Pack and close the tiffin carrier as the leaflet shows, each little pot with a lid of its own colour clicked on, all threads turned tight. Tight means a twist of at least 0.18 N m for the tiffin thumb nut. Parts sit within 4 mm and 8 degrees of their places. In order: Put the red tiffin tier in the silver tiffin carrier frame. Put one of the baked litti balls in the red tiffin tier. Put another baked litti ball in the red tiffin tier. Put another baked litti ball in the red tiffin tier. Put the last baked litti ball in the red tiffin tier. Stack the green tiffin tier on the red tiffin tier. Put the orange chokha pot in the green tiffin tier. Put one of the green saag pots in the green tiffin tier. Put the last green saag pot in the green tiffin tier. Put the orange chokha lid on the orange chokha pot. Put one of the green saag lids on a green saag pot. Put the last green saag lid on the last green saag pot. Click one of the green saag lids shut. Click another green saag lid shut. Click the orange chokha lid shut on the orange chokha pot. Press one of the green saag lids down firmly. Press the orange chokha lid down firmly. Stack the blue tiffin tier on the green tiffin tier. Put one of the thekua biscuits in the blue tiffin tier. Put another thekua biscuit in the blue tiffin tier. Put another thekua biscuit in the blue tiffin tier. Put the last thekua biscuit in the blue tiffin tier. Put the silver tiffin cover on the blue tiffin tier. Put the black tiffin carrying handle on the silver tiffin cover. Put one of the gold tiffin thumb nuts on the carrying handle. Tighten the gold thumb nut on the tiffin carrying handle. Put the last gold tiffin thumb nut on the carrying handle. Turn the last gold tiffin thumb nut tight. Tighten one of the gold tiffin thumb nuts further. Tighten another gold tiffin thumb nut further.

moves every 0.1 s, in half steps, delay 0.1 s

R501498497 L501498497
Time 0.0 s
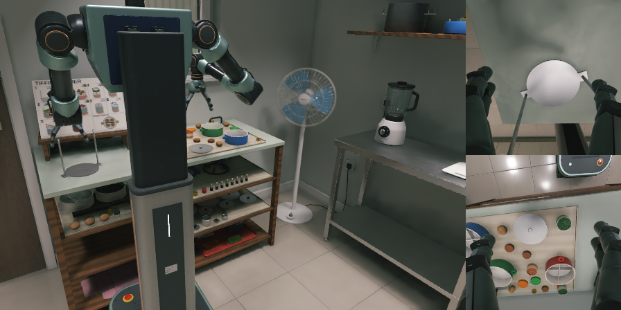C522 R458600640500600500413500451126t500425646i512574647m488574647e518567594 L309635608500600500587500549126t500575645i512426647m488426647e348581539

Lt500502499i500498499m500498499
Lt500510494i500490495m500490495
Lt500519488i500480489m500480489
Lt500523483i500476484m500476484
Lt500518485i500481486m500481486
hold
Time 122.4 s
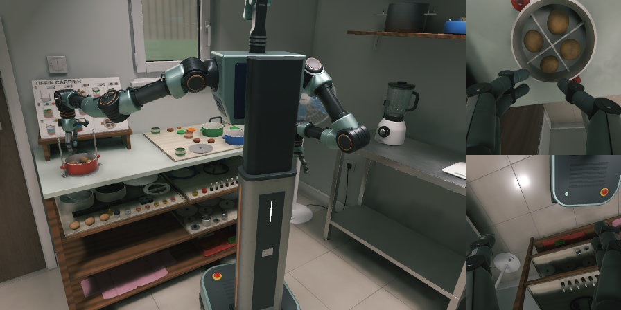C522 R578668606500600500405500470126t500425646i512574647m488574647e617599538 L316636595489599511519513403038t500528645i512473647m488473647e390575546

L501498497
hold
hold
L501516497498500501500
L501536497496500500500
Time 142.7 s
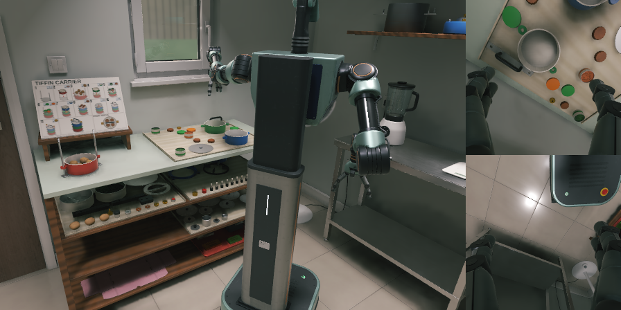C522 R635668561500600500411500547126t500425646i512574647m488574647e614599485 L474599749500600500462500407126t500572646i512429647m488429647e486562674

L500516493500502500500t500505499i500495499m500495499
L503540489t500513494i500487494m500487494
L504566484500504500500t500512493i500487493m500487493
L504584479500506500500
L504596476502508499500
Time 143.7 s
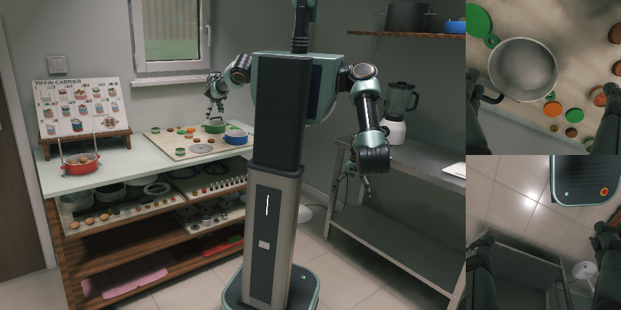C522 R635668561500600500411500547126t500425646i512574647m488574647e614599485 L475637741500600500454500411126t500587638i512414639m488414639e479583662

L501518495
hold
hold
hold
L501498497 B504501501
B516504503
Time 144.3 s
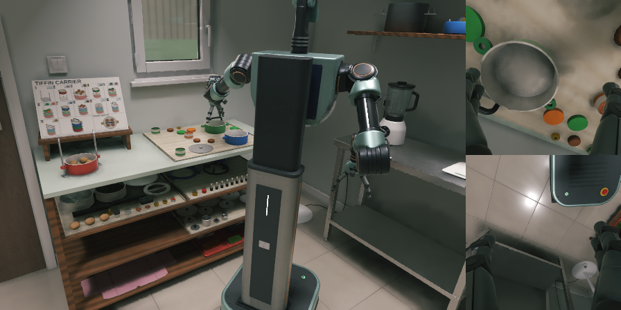C522 R635668561500600500411500547126t500425646i512574647m488574647e614599485 L475640741500600500453500412126t500587638i512414639m488414639e479584661

B529507506
L502504508498500501500 B533508507
B526506505
B512503502
hold
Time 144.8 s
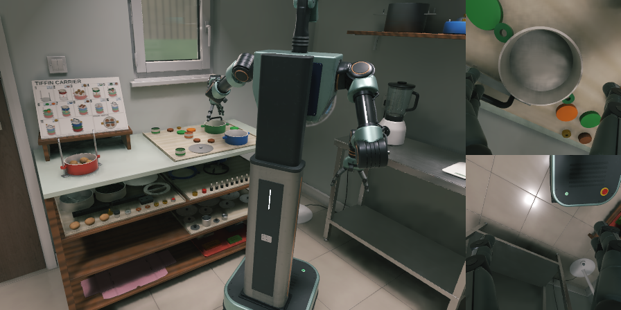C522 R638669577500600499411500545126t500425646i512574647m488574647e618599499 L475641753500600499455499411126t500587638i512414639m488414639e481584672

hold
hold
hold
hold
hold
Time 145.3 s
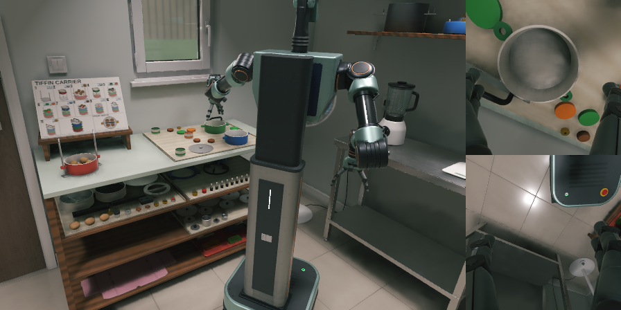C522 R638668575500600500411500545126t500425646i512574647m488574647e618599499 L475640751500600500455500411126t500587639i512414639m488414639e481584673

hold
hold
L500520493
L502548496
L502556499
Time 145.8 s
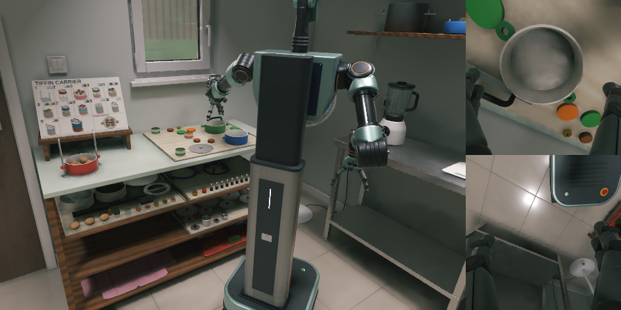C522 R638668575500600500411500545126t500425646i512574647m488574647e618599499 L475642752500600500455500411126t500587639i512414639m488414639e481585673

L502546499
L501526497
hold
hold
hold
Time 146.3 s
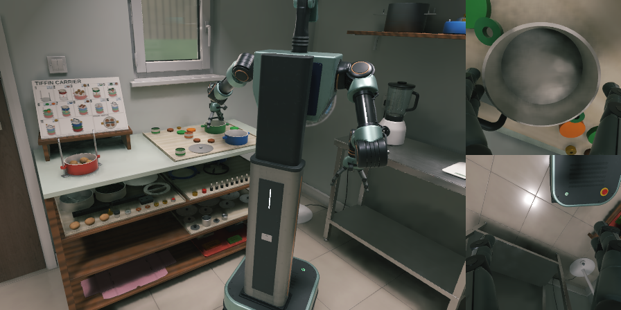C522 R638668576500600500411500545126t500425646i512574647m488574647e618599499 L475652752500600500455500411126t500587639i512414639m488414639e484586673

Lt500495503i500504502m500504502
Lt500487507i500511507m500511507
Li500511507m500511507
Lt500491504i500510505m500510505
Lt500500499i500500499m500501500
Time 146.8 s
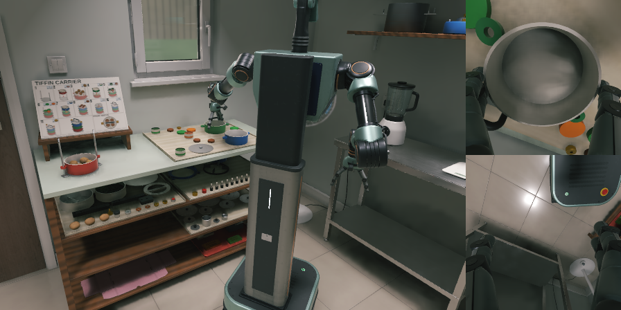C522 R638668576500600500411500545126t500425646i512574647m488574647e618599499 L475652752500600500455500411126t500577644i512422644m488421644e484586673

Lt500492503i500505501m500505501
Lt500483505i500511503m500511503
Lt500483506i500512504m500512504
L502494499t500478507i500517506m500518506
L502478499t500476507i500519507m500520507
L500456500t500482506i500514506m500515506
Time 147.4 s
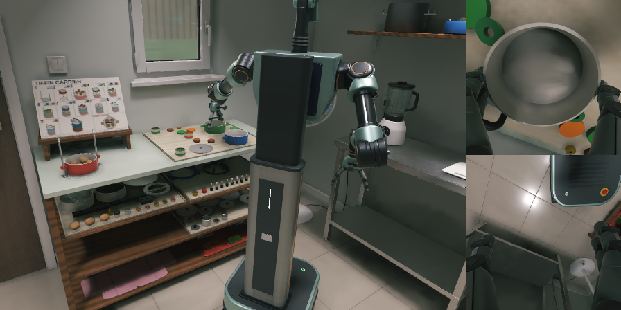C522 R638668576500600500411500545126t500425646i512574647m488574647e618599499 L475652752500600500455500411126t500576644i512424644m488423644e483586673

L496428505500498500500t500487505i500511505m500511505
L496408509500496500500t500480506i500516506m500516506
L497394514500494500500t500475507i500519506m500519506
R502500499 L495392515500494500500t500474507i500519506
L493390516500494500500m500519506
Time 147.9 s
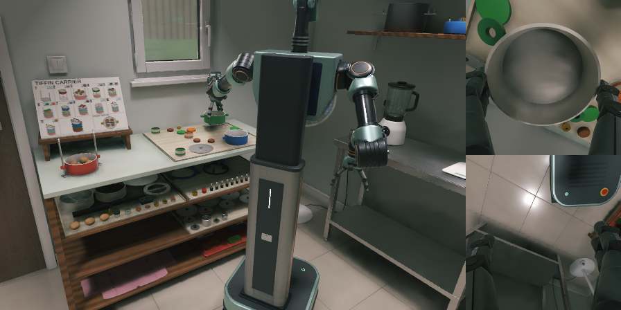C522 R638668576500600500411500545126t500425646i512574647m488574647e618599499 L474633754500600500457500410126t500577644i512424645m488423645e482581675

L494386518500494500500
L495394515500494500500
L497402514500494500500
L497424511
L499448505501498502500
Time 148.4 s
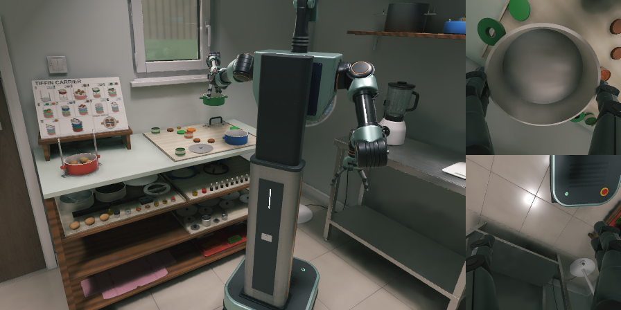C522 R638668576500600500411500545126t500425646i512574647m488574647e618599499 L473605759500600500462500407126t500576644i512424645m488424645e485566683

L498470501501498502500
hold
hold
hold
B498501502
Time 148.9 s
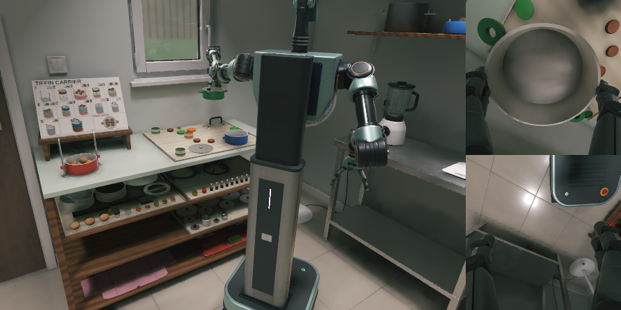C522 R638668576500600500411500545126t500425646i512574647m488574647e618599499 L472598761500600500464500407126t500576644i512424645m488424645e487561685

B492504507
L500496496 B483509515
B473513523
B464517531
B457520537
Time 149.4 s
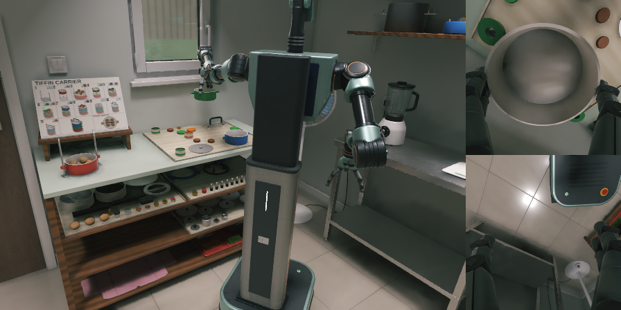C522 R630669574500600500408500540126t500425646i512574647m488574647e615598497 L455598750499600500469499405126t500576644i512424645m488424645e476562677

B451523542
B446525547
B442526551
B440527553
B439527553
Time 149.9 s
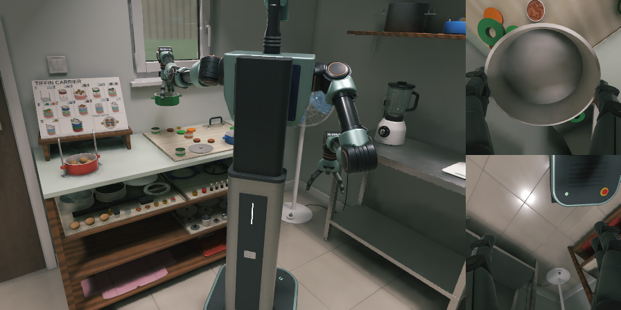C522 R601668564500600500402500521126t500425646i512574647m488574647e601599485 L395598702500600500488500401126t500576644i512424645m488424645e428561633

B439527553
B441526551
B444525549
B450523544
B455521540
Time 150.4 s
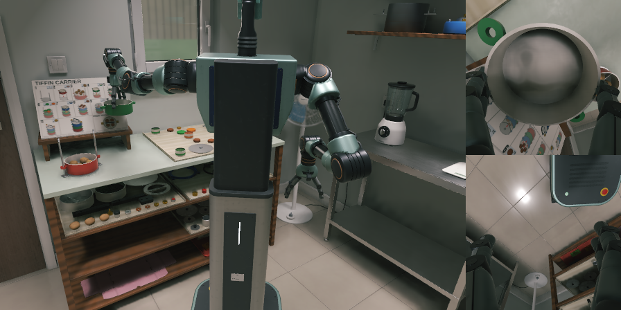C522 R578668550500600500400500504126t500425646i512574647m488574647e593599474 L351598651500600500505500400126t500576644i512424645m488424645e399561593

B462518534
B471514526
B479510518
B488506510
hold
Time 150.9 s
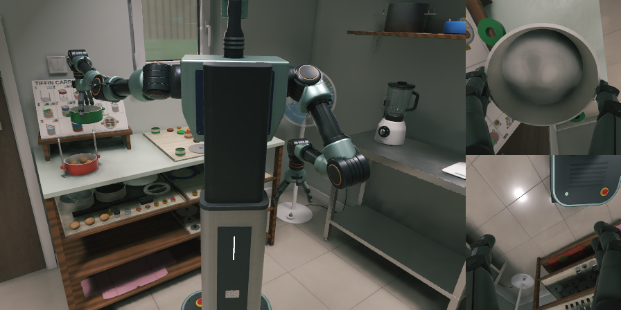C522 R565668540500600500400500494126t500425646i512574647m488574647e588599465 L329598616500600500515500401126t500576644i512424645m488424645e381561560

hold
hold
Lt500473507i500517506
hold
hold
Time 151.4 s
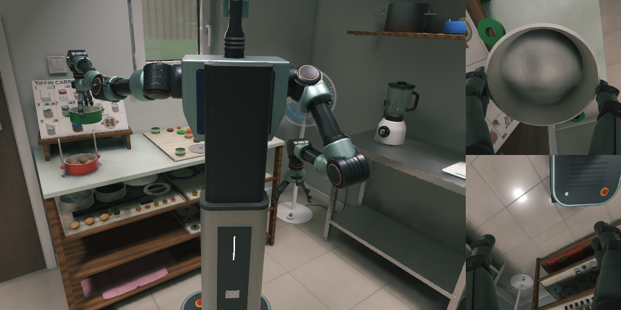C522 R565668541500600500400500494126t500425646i512574647m488574647e587599464 L329598617500600500515500401126t500576645i512423645m488423645e380561559

hold
hold
hold
hold
L497504472
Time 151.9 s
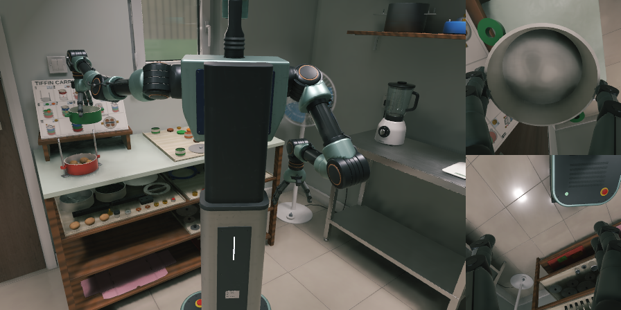C522 R565668540500600500400500494126t500425646i512574647m488574647e587599464 L329598616500600500516500401126t500576645i512423645m488423645e380561559

L489516443502500499500
L484530419501500497500
L483536410
L489542427501500497500
L496544455
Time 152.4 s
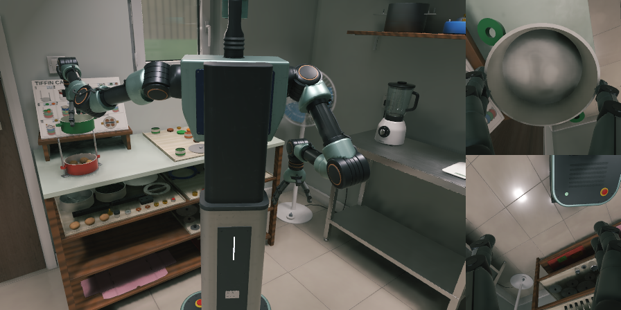C522 R565668540500600500400500494126t500425646i512574647m488574647e587599464 L325606599500600500516500401126t500576645i512423645m488423645e372570541

L501544478
L501536495
L502522499
hold
hold
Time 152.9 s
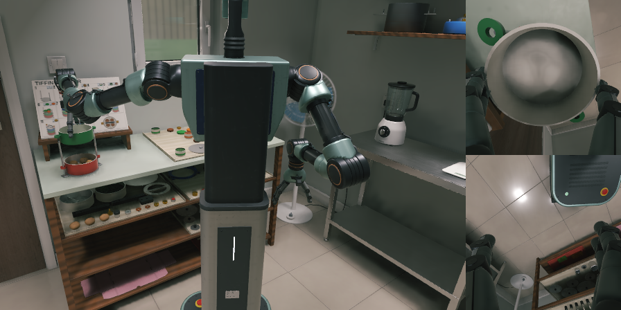C522 R565668540500600500400500494126t500425646i512574647m488574647e587599464 L325616596502600500516500401126t500576645i512423645m488423645e369573532

hold
hold
L503496498
L503502498
L503510498
L503512498
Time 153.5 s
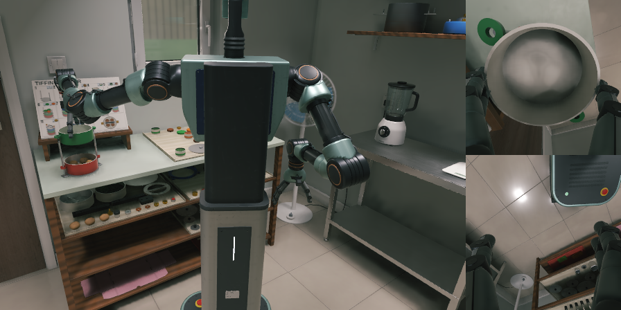C522 R565668540500600500400500494126t500425646i512574647m488574647e587599464 L325616595502600500516500401126t500576645i512423645m488423645e369573531

L502504499500498500500
hold
L503494498500500500500
hold
L502506496
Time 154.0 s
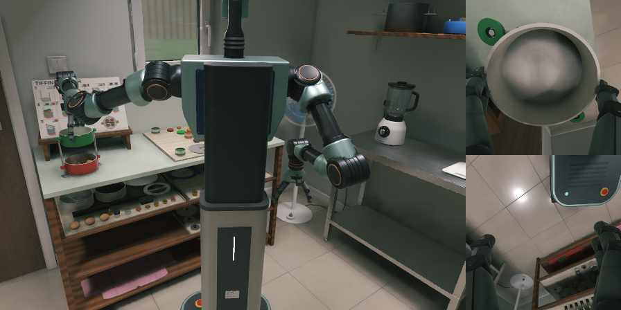C522 R565668540500600500400500494126t500425646i512574647m488574647e587599464 L325618595502600500516500401126t500576645i512423645m488423645e370574532

L501526497
L502548499
L504566500
L504570500
L503556498
